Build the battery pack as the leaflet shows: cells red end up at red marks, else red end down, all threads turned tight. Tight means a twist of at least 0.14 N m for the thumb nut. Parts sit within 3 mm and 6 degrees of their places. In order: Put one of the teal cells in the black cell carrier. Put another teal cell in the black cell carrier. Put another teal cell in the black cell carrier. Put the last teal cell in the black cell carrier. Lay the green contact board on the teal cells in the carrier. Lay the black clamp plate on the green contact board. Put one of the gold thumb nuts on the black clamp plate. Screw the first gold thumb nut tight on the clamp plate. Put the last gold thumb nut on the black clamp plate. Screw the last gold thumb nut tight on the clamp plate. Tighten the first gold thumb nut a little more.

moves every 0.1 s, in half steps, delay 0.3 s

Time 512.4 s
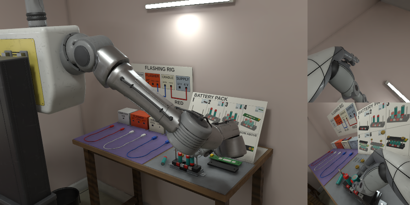C515 R537643545420554527531499595005t516537634i517566635m507549568r489547560e522578447 L394513656592483535539536416104t509510633i525388635m507387635r489387631e297587590

R498510501
R499510498
R499508498
R499508498
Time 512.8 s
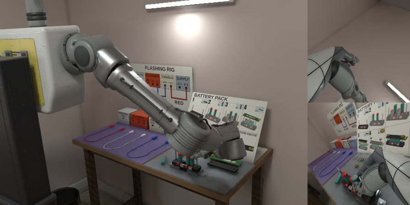C515 R537645545420554527532499595005t516537634i517566635m507549568r489547560e521579448 L394513656592483535539536416104t509510633i525388635m507387635r489387631e297587590

R499510498
R497510500
R497508500
hold
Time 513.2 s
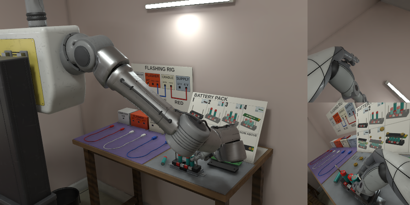C515 R537648545420554527532499595005t516537634i517566635m507549568r489547560e521581449 L394513656592483535539536416104t509510633i525388635m507387635r489387631e297587590

Rt501511496i501490497
Rt501513496i502488497
Rt501514496i502486496
R499498498t501514495i502485495
